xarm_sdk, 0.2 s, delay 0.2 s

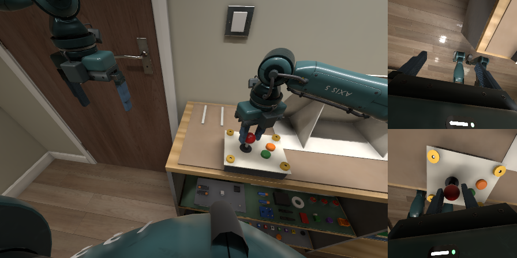R 441 -103 106, -1 0 -100, 41 -91 0, 41. L 394 288 217, 0 0 -100, 0 -100 0, 110. Base. Camera 110 13 436, 71 12 -69, 16 -99 0
right.set_servo_cartesian([440.7, -103.2, 105.6, -179.9, 0.4, 24.2])
right.set_gripper_position(315)
left.set_servo_cartesian([393.7, 288.4, 216.7, 180.0, 0.0, 0.0])
left.set_gripper_position(850)
base.move(0.0, 0.0, 0.0)

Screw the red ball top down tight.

right.set_servo_cartesian([440.9, -103.1, 105.4, -179.8, 0.3, 39.5])
left.set_servo_cartesian([393.7, 288.5, 216.6, 180.0, 0.0, 0.0])
